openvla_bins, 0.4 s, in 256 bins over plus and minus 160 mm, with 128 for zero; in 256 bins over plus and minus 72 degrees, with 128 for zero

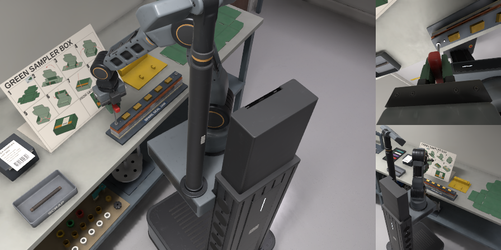R -263 -66 1336, -1 63 77, 79 -47 40, 17. Base. Camera 1168, 2 -63 -77

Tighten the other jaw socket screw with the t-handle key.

128 128 128 127 182 192 0 128 128 128
